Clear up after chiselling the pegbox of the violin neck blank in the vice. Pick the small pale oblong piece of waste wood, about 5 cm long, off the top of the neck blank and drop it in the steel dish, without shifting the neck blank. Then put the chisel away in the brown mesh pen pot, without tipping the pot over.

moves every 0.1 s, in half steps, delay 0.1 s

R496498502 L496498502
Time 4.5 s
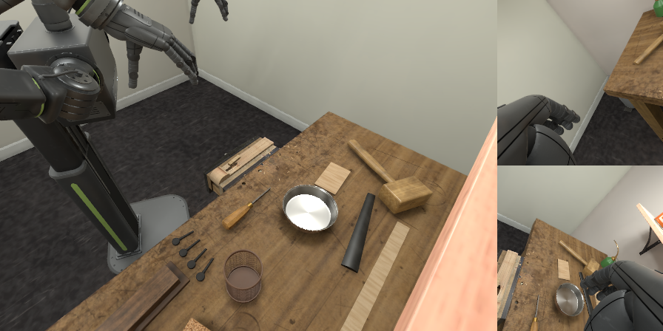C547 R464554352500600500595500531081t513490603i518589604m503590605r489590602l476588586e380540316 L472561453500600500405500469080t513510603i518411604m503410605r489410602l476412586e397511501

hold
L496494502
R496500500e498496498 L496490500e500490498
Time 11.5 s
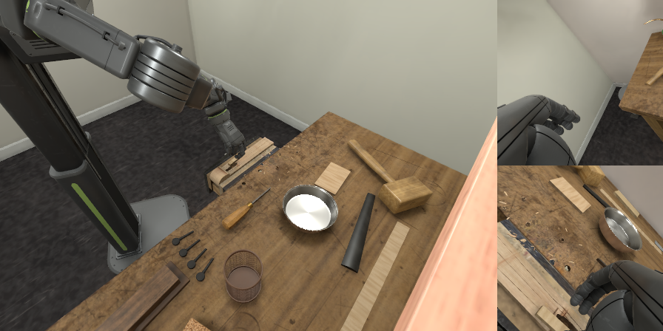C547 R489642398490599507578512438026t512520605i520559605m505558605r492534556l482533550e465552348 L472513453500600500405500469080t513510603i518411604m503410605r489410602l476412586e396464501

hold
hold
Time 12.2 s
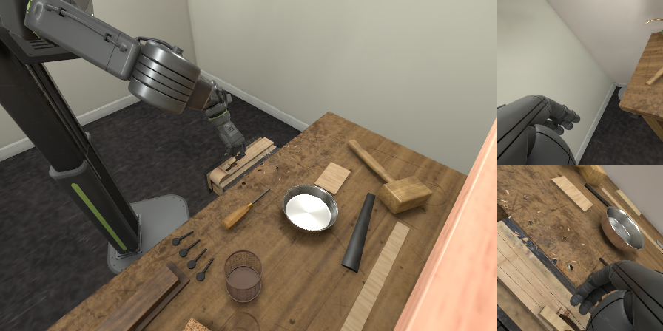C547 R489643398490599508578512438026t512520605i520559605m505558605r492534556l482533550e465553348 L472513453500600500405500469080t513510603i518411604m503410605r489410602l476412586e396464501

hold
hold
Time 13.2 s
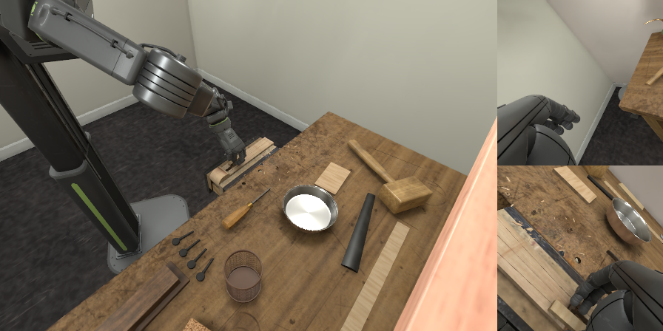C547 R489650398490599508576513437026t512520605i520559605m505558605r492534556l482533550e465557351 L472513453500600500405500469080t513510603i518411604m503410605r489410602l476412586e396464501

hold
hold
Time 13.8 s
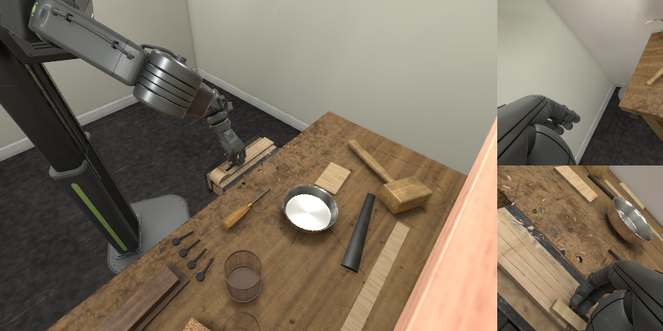C547 R489650398490599508576513437026t512520605i520559605m505558605r492534556l482533550e465557351 L472513453500600500405500469080t513510603i518411604m503410605r489410602l476412586e396464501

Rt500507500i500496500m500495500
hold
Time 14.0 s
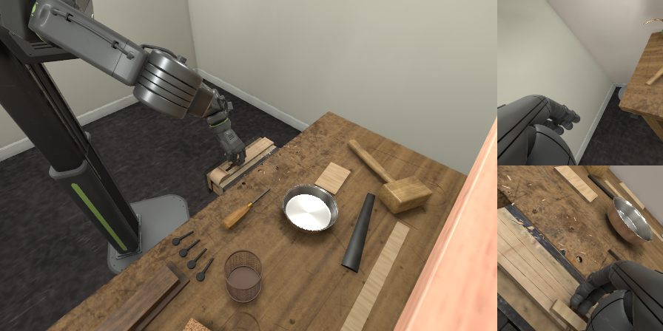C547 R489650398490599508576513437024t512522605i520558605m505557605r492534556l482533550e465557351 L472513453500600500405500469080t513510603i518411604m503410605r489410602l476412586e396464501

Rt500506500i500496500m500495500
Rt500506500i500496500m500495500
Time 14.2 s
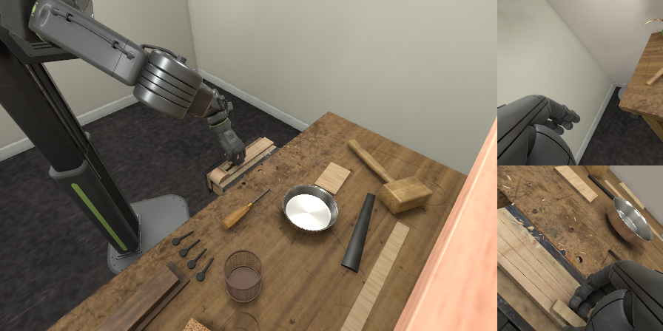C547 R489650398490599508576513437015t513526605i520555605m505553605r492534556l482533550e465557351 L472513453500600500405500469080t513510603i518411604m503410605r489410602l476412586e396464501

Rt500505500i500496500m500495500
Rt500505500i500496500m500495500
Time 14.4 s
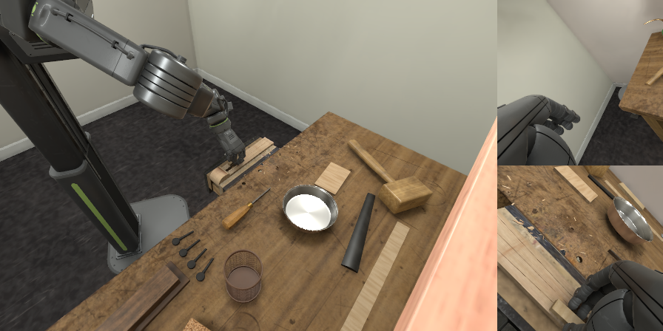C547 R489650398490599508576513437010t513529605i520553605m505551606r492534556l482533550e465557351 L472513453500600500405500469080t513510603i518411604m503410605r489410602l476412586e396464501

Rt500501499i500495500m500500499
Rt500504499i500499500m500498499
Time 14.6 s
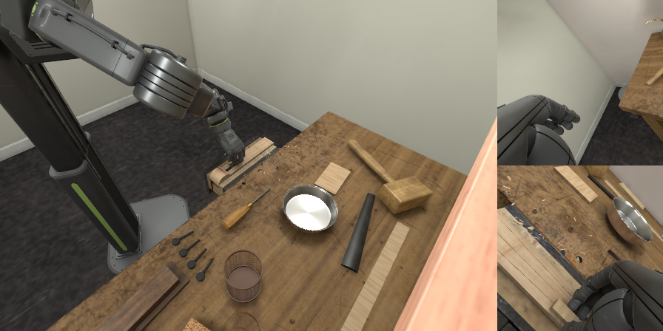C547 R489650398490599508576513437010t513529605i520551606m505550606r492534556l482533550e465557351 L472513453500600500405500469080t513510603i518411604m503410605r489410602l476412586e396464501

Rt501510497i499498499m500496498r500500499l500500499
Rt502516495i499496498m500493497r500500497l501500498
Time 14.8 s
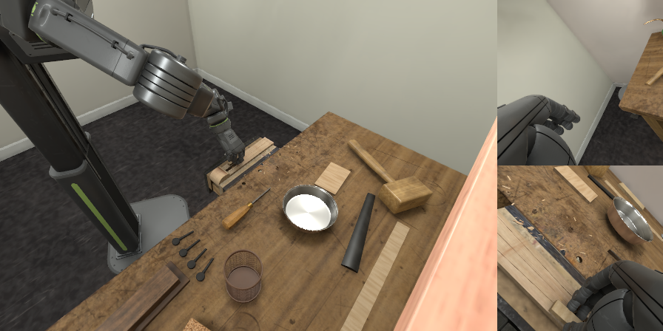C547 R489650398490599508576513437009t513529605i520551605m505550605r492533556l482533550e465557351 L472513453500600500405500469080t513510603i518411604m503410605r489410602l476412586e396464501

Rt502518494i499494498m499491497
Rt502516494i499493498l501500498
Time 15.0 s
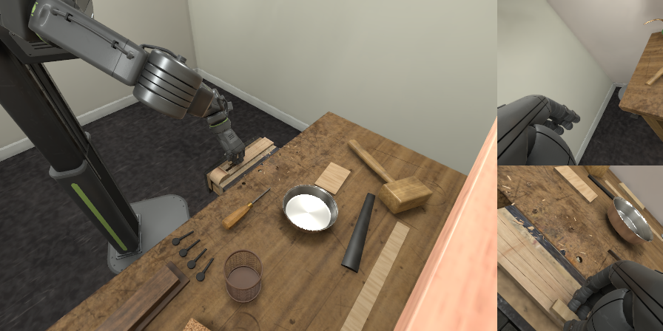C547 R489650399490599508576513437007t513531605i520551605m505550605r492533554l482533548e465557351 L472513453500600500405500469080t513510603i518411604m503410605r489410602l476412586e396464501

Rt501515494m499491496r500500498l501500498
Rt501512496i499495498m500493497r500500498
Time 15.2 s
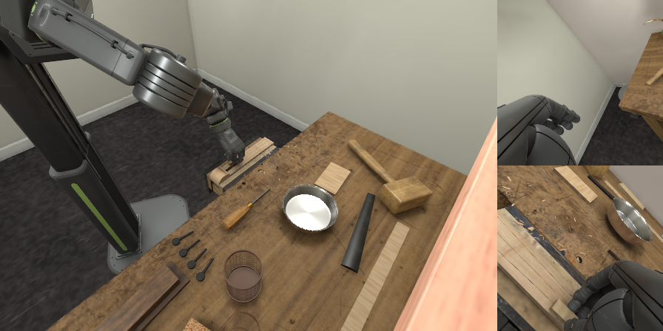C547 R489649399490599508576512437002t513534604i519549605m505549605r492533553l483533547e465557351 L472513453500600500405500469080t513510603i518411604m503410605r489410602l476412586e396464501

Rt501512495i499495498r500500498l500500498
hold
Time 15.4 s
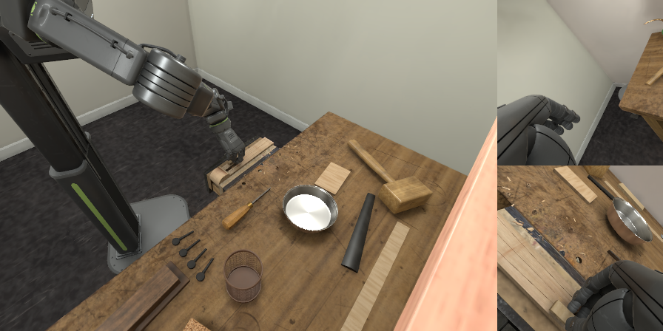C547 R489649399490599508576513437002t513534604i519549605m505548605r492533552l483533546e465557351 L472513453500600500405500469080t513510603i518411604m503410605r489410602l476412586e397464501

Rt501513495m500493497r500500498l500500498
hold
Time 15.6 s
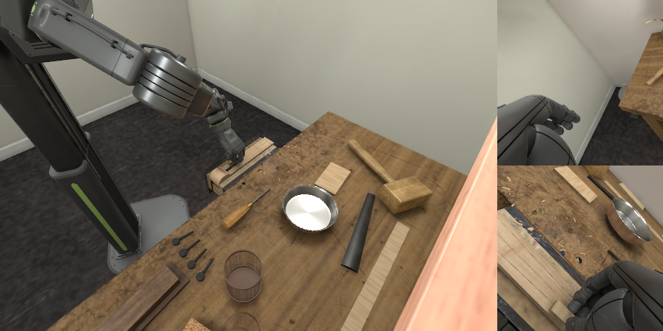C547 R489649399490599508576513437002t513534604i519549605m505549605r492533551l482533545e465557351 L472513453500600500405500469080t513510603i518411604m503410605r489410602l476412586e397464501

Rr500500498l500501498
hold
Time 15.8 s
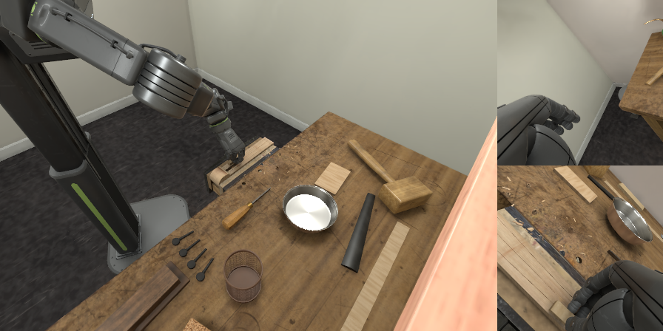C547 R489649399490599508576513437002t513534604i519549605m506549605r492533549l482533544e465557351 L472513453500600500405500469080t513510603i518411604m503410605r489410602l476412586e397464501

R498500500
R500486498r500501499l500501499
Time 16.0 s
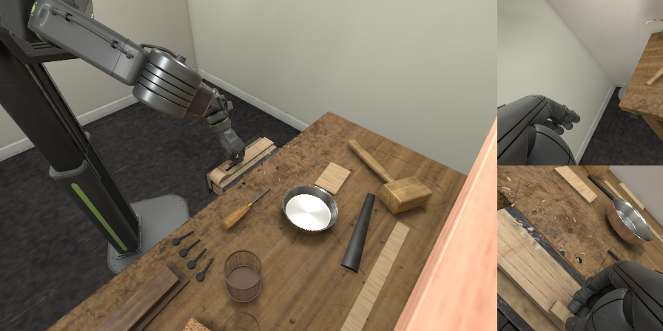C547 R489649399490599508576513437002t513534604i519549605m506549605r492533549l482534543e465557351 L472513453500600500405500469080t513510603i518411604m503410605r489410602l476412586e397464501

R503468494e505476491
R518444480498502498500
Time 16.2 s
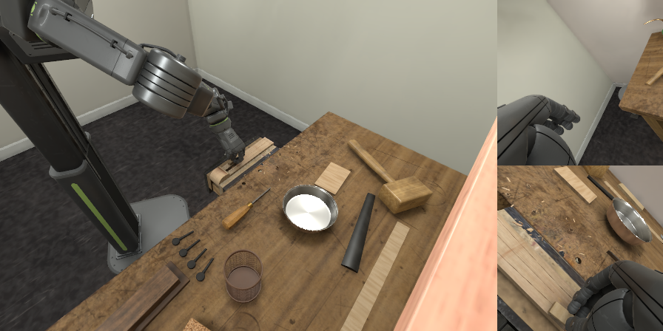C547 R490648398490599508576513437001t513534604i519548604m506549605r492534548l482535543e465556351 L472514453500600500405500469080t513510603i518411604m503410605r489410602l476412586e397464501

R534428464
R555432443498502496500r500501499
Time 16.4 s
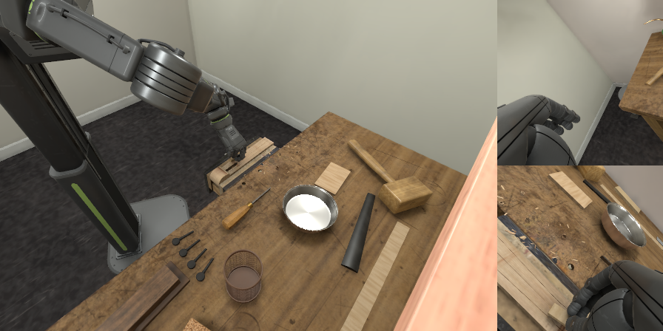C547 R494641395491599507576511436000t513535604i519546603m506549605r492534548l482535543e465552348 L472513453500600500405500469080t513510603i518411604m503410605r489410602l476412586e396464501

R573448424498502496500
R588468411495502495500e485468460
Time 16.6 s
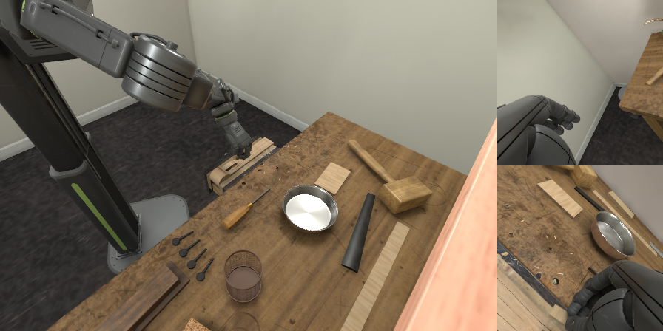C547 R498637390492599507576511436000t513535604i519546603m506549605r492535547l482535543e464548343 L472513453500600500405500469080t513510603i518411604m503410605r489410602l476412586e396464501

R595480404495502495500e488476471
R597488401495502495500r499501500e489482477
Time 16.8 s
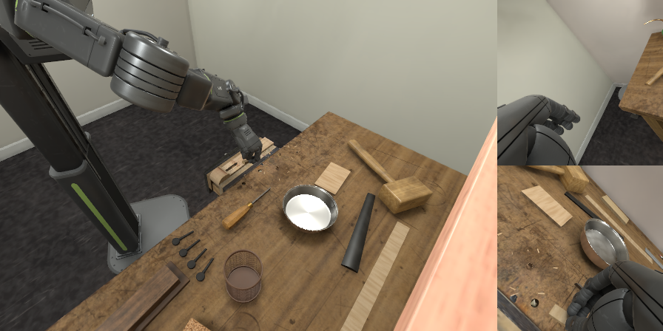C547 R506635382493600506576509435000t513535604i519546603m506549605r492535547l482535543e463546340 L472513453500600500405500469080t513510603i518411604m503410605r489410602l476412586e396464501

R597490401495502493500e492490485
R597490401495502493500e497496494
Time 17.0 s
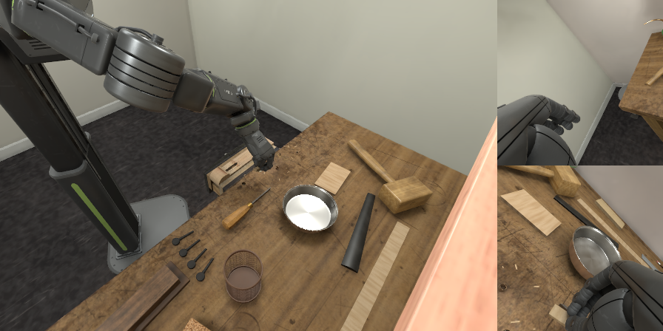C547 R515635373494600505575507435000t513535604i519546603m506549605r491535547l482535543e462545338 L472513453500600500405500469080t513510603i518411604m503410605r489410602l476412586e396464501

R595492402493502493500e502500504
R595500404493502493500
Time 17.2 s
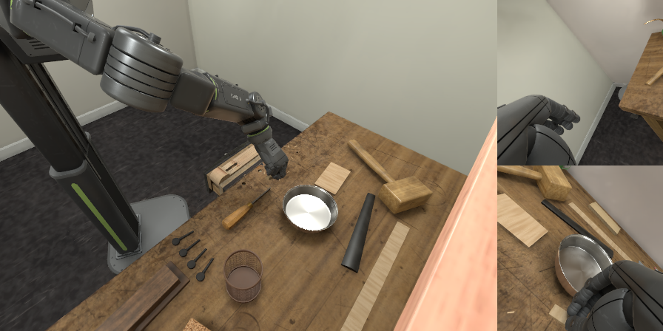C547 R523634365496600503575505434000t513535604i519546603m506549605r491536547l482535543e461544338 L472513453500600500405500469080t513510603i518411604m503410605r489410602l476412586e396463501

R591514406495502493500
R579538422495502495500
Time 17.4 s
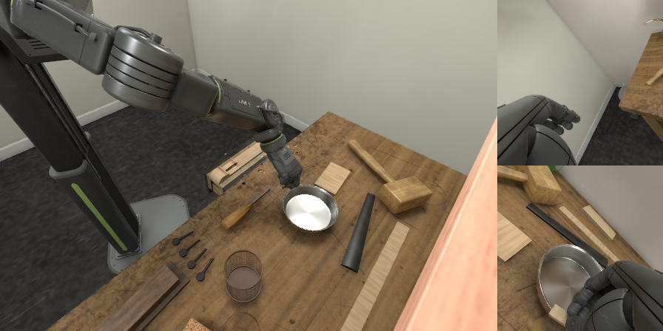C547 R531635357497600502575503433000t513535604i519546603m506549605r491536547l482535543e462546340 L472513453500600500405500469080t513510603i518411604m503410605r489410602l476412586e396464501

R561560438495502495500
R537566461
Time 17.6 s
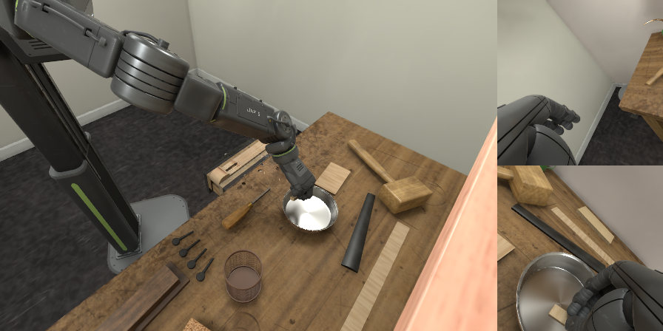C547 R538640351498600501574502433000t513535604i519546603m506549605r491536547l482535543e464550344 L472513453500600500405500469080t513510603i518411604m503410605r489410602l476412586e396464501

R520556479
R505534493
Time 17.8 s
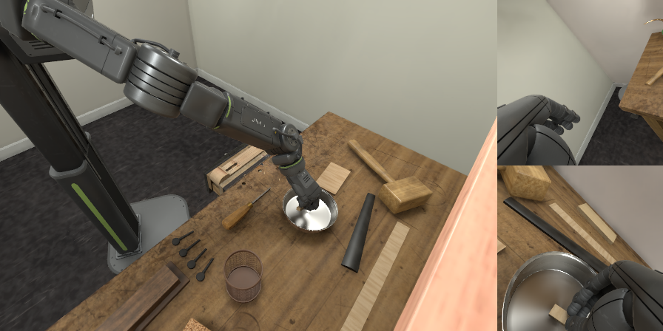C547 R540645348499600500574501433000t513535604i519546603m506549605r491536547l482535543e464555348 L472514453500600500405500469080t513510603i518411604m503410605r489410602l476412586e396463501

R498516500
hold
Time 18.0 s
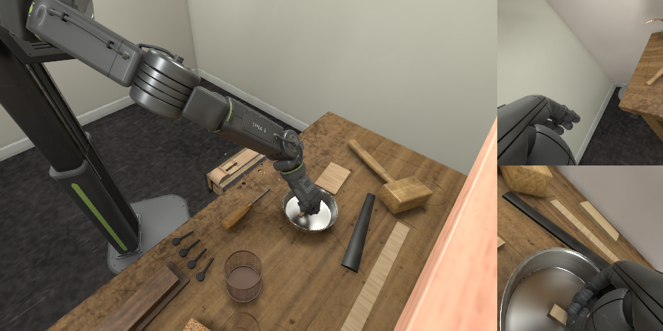C547 R541647348499600500574500433000t513539602i519547604m505545604r491536547l482535543e464556349 L472513453500600500405500469080t513510603i518411604m503410605r489410602l476412586e396463501

Ri500497499
Rt500495502i501503501m500500501r500498508l501498507
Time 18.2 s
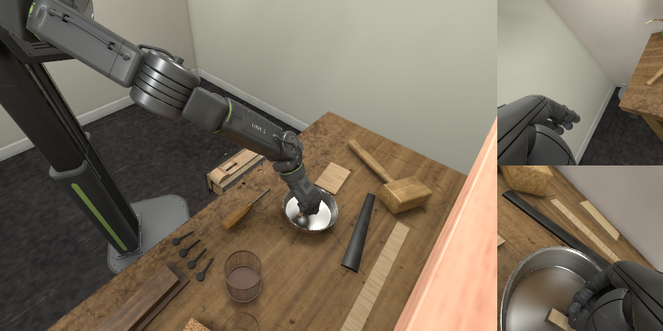C547 R541647348500600500574500433000t513539602i519547604m505545604r491536547l482535543e464557350 L472513453500600500405500469080t513510603i518411604m503410605r489410602l476412586e396463501

Rt500497502i501500501m500498501
Ri501499501m500497501l500499506
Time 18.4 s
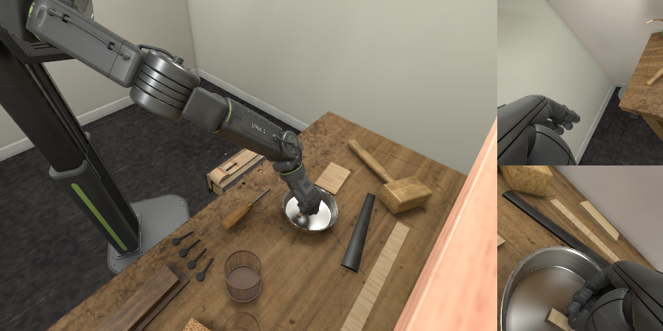C547 R541647348500600500574500433000t513538603i520548605m505545605r491534553l482533548e464557350 L472513453500600500405500469080t513510603i518411604m503410605r489410602l476412586e396463501

hold
R498498500i500496501m500497500
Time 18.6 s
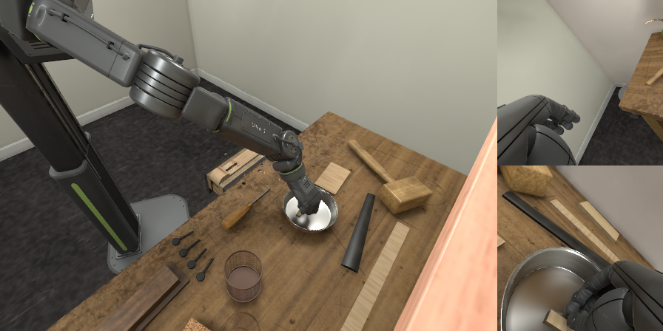C547 R541647348500600500574500433000t513538604i520547605m505544606r491534555l482533550e464557350 L472513453500600500405500469080t513510603i518411604m503410605r489410602l476412586e396464501

Rt499499501i500496500
Rt499498501m500498499
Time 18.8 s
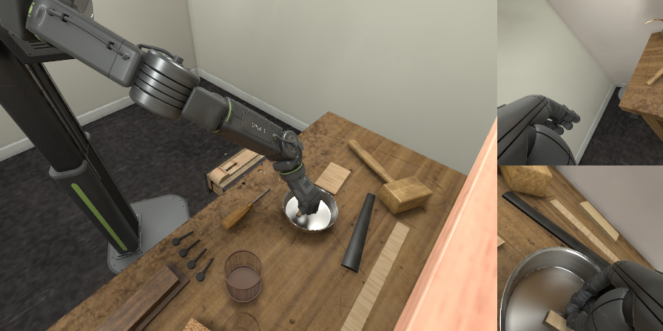C547 R541647347500600500574500433000t513537604i520545606m506543606r491534555l482533550e464556349 L472513453500600500405500469080t513510603i518411604m503410605r489410602l476412586e396464501

Rt500506498i499496498m499495497l500500499
Rt501512495i498494497m499493496r500500498l501500498
R494496503
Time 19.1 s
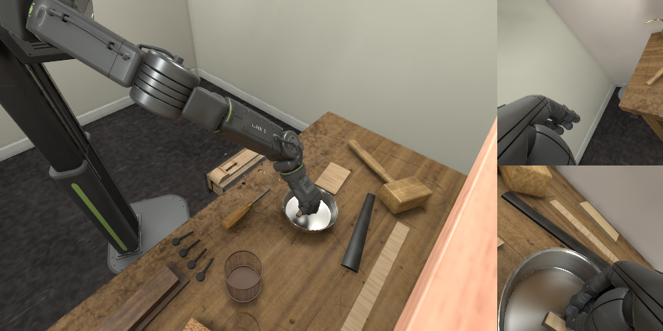C547 R541647347500600500574500433000t513537604i520544605m505542605r491534555l482533550e464556349 L472513453500600500405500469080t513510603i518411604m503410605r489410602l476412586e396464501

R494484503t500500499i500503500m500503499
R488466501t499484501i501514501m501516501r500500501l500500501
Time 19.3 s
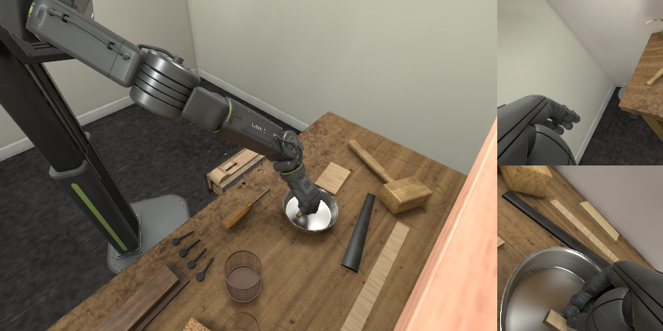C547 R541647348500600500574500433000t513539604i520544605m505542605r491534554l482533548e464556349 L472513453500600500405500469080t513510603i518411604m503410605r489410602l476412586e396464501

R471442497t499475501i499516500m500521500
R447434494500502500500i500517500m500519500r500500502
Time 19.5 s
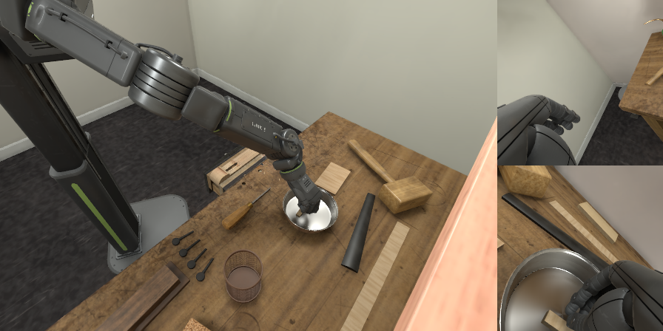C547 R540644348500600500574500433008t513531604i521552606m505551605r491534554l482533549e464553345 L472514453500600500405500469080t513510603i518411604m503410605r489410602l476412586e396464501

R416444492t500487500i499511500l500500501
R390462489500504500500i500506500
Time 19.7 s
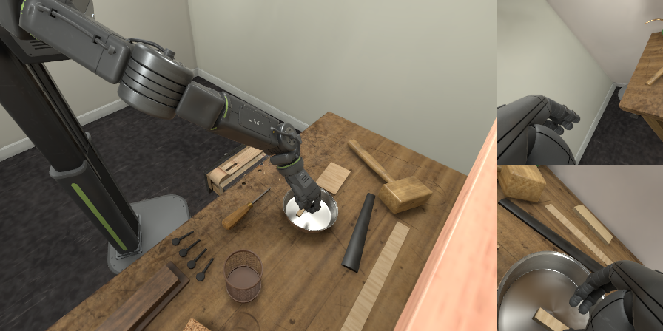C547 R534637347500600499574500432037t512515605i520564605m505564605r491533555l482533550e460548338 L472513453500600500405500469080t513510603i518411604m503410605r489410602l476412586e396463501

R376482489e442466421
R370494488500504500500e441472429
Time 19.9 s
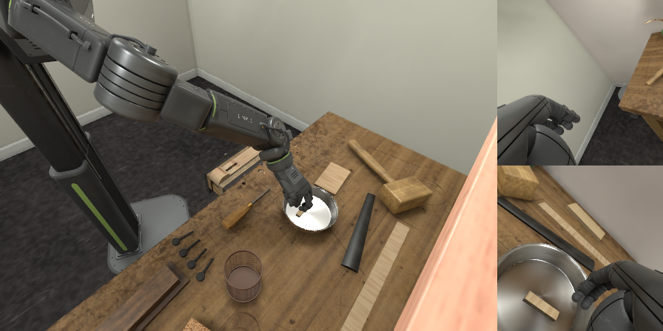C547 R526636346500600499573499432039t512514605i520565605m505565605r491534556l482533550e455545330 L472513453500600500405500469080t513510603i518411604m503410605r489410602l476412586e396463501

R368502488
R370512490502504502500
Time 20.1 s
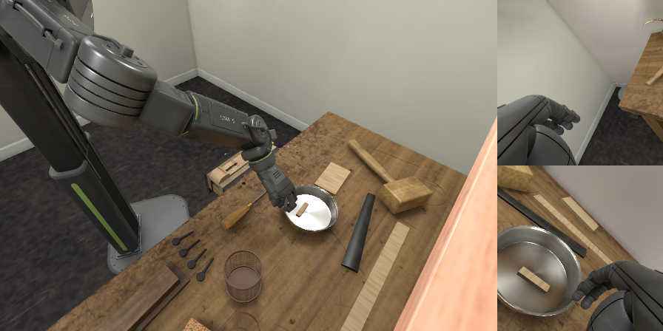C547 R516635345501600499572499431040t512513605i520566605m505566605r491534556l482533550e450543325 L472513453500600500405500469080t513510603i518411604m503410605r489410602l476412586e396464501

R376524489502504502500
R390532489
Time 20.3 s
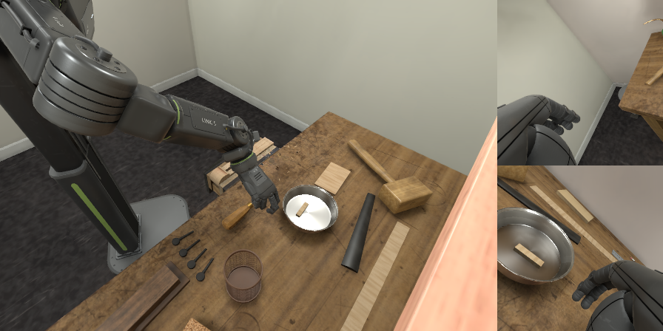C547 R505636344501600500572499430040t512513605i520566605m505566605r491534556l482533550e445543320 L472513453499600500405500469080t513510603i518411604m503410605r489410602l476412586e396464501

R412534493
R441528495500502502500
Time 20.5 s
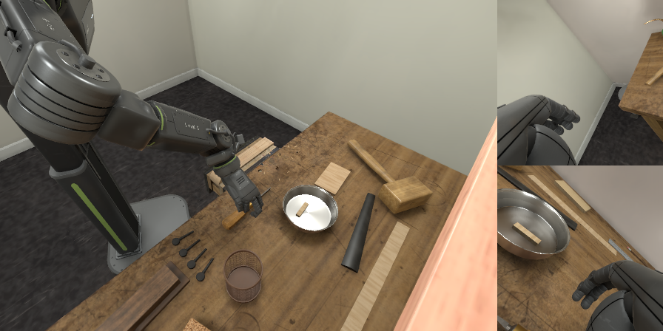C547 R496639343501600500571500430040t512513605i520566605m505566605r491534556l482533550e443543318 L472513453500600500405500469080t513510603i518411604m503410605r489410602l476412586e396464501

R468518498
hold
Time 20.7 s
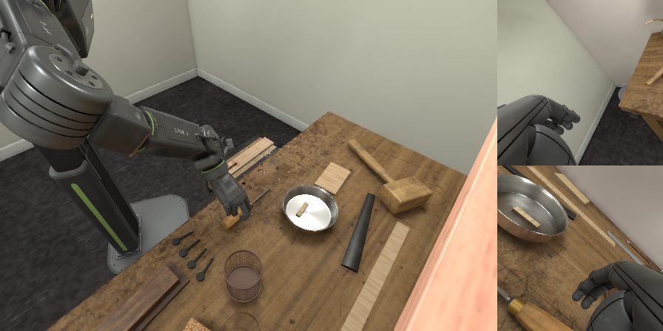C547 R492642342500600500571500429040t512513605i520566605m505566605r491534556l482533550e442544318 L472513453500600500405500469080t513510603i518411604m503410605r489410602l476412586e397464501

hold
hold
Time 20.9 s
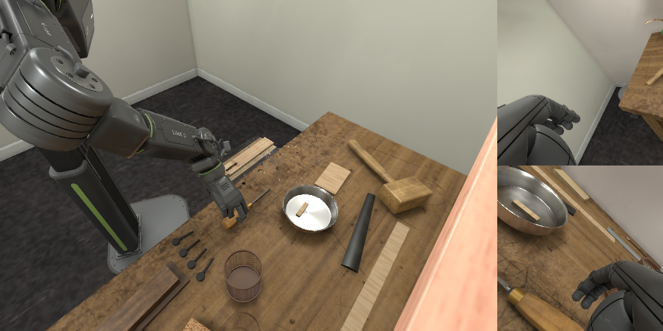C547 R491642342500600500571500429040t512513605i520566605m505566605r491534556l482533550e442544318 L472513453500600500405500469080t513510603i518411604m503410605r489410602l476412586e397464501

R496498502
hold
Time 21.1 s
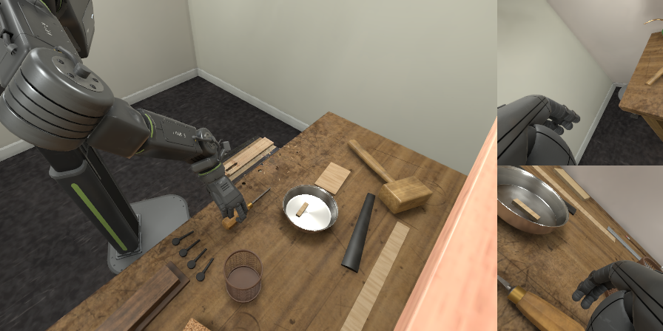C547 R491642342500600500571500429040t512513605i520566605m505566605r491534556l482533550e442544318 L472513453500600500405500469080t513510603i518411604m503410605r489410602l476412586e396464501

hold
hold
hold
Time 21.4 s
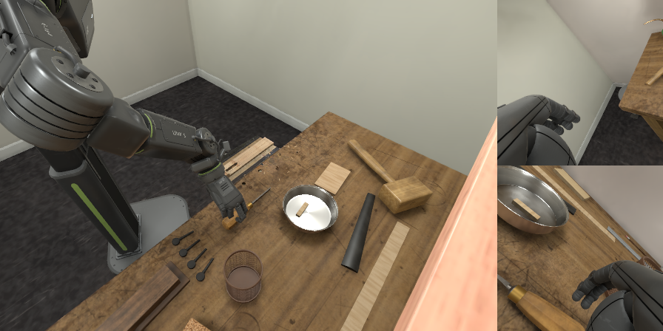C547 R491642342500600500571500429040t512513605i520566605m505566605r491534556l482533550e442544318 L472513453500600500405500469080t513510603i518411604m503410605r489410602l476412586e396464501

R498498502
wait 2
R496508502
R496518502500498500500
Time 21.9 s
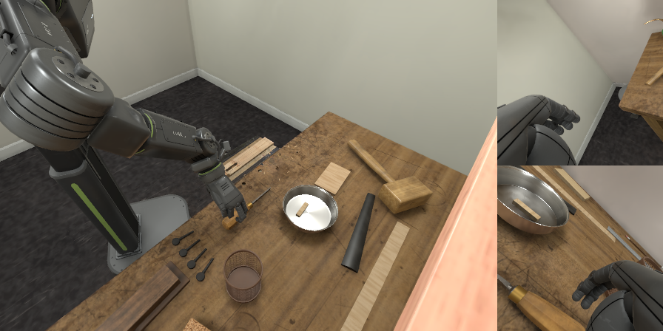C547 R491642342500600500571500429040t512513605i520566605m505566605r491534556l482533550e442544318 L472513453500600500405500469080t513510603i518411604m503410605r489410602l476412586e396464501

R496530500
R496534500
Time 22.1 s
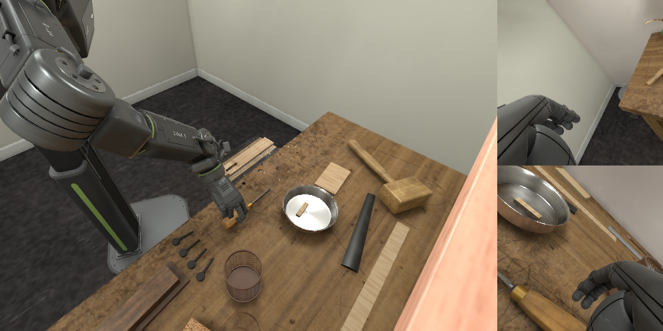C547 R491644343500600500571501430040t512513605i520566605m505566605r491534556l482533550e443545319 L472513453500600500405500469080t513510603i518411604m503410605r489410602l476412586e396464501

R496532500500498498500
R496526500
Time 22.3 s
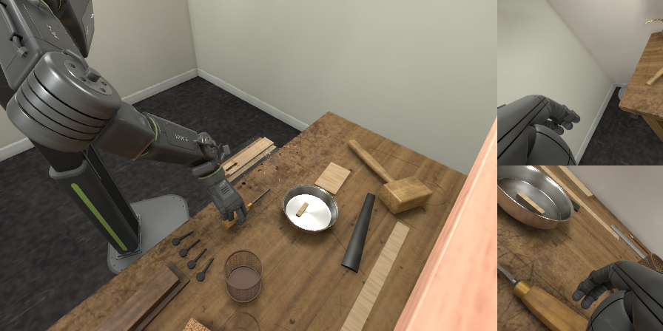C547 R491648343499600500571501430040t512513605i520566605m505566605r491534556l482533550e444547320 L472513453500600500405500469080t513510603i518411604m503410605r489410602l476412586e396464501

hold
hold
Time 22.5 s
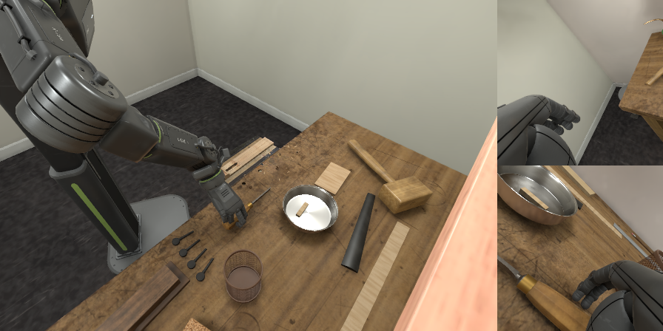C547 R491650342500600500572500430040t512513605i520566605m505566605r491534556l482533550e445548321 L472513453500600500405500469080t513510603i518411604m503410605r489410602l476412586e396464501

R498500502
Re509498507
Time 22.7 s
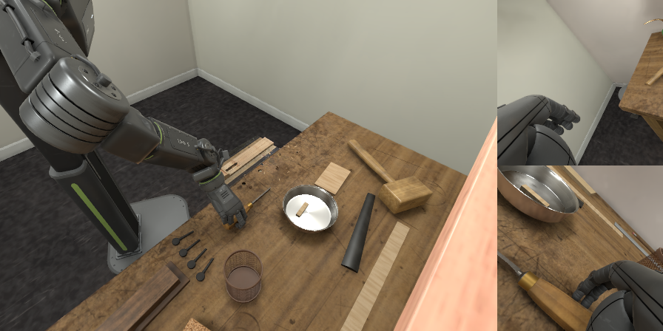C547 R491650342500600500572500430040t512513605i520566605m505566605r491534556l482533550e445548321 L472513453500600500405500469080t513510603i518411604m503410605r489410602l476412586e396464501

hold
hold
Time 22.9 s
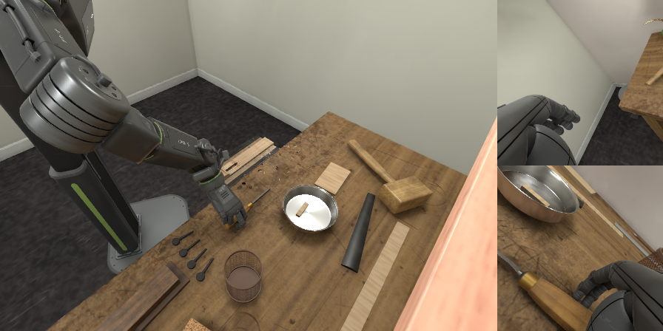C547 R491650343500600500572500430040t512513605i520566605m505566605r491534556l482533550e445548321 L472513453500600500405500469080t513510603i518411604m503410605r489410602l476412586e396464501

hold
hold
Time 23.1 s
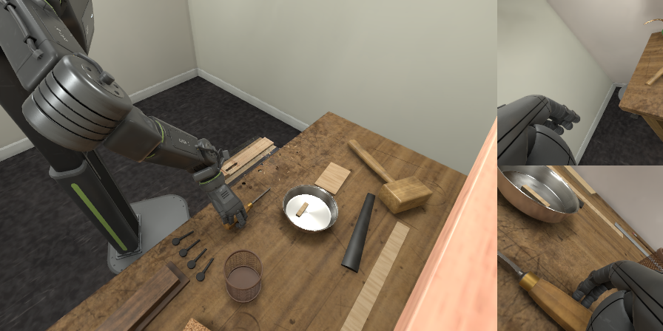C547 R491650343500600500572500430040t512513605i520566605m505566605r491534556l482533550e446547322 L472513453500600500405500469080t513510603i518411604m503410605r489410602l476412586e396464501

Rt500506500i500495500m500496500
hold
